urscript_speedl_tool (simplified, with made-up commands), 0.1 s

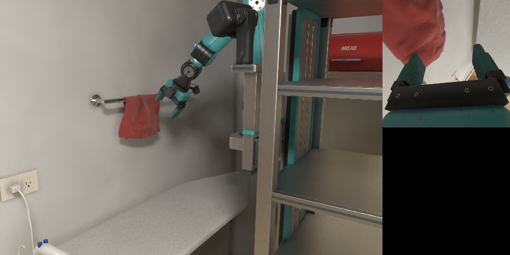R -96 153 1242, -52 77 37, 63 64 -45, 87. Camera 1471, 0 19 98, 100 0 0

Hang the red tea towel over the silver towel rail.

speedl(in_tool([-0.003, 0.046, -0.160, -0.32, 0.12, 0.01]), a=5)
rq_move(0)
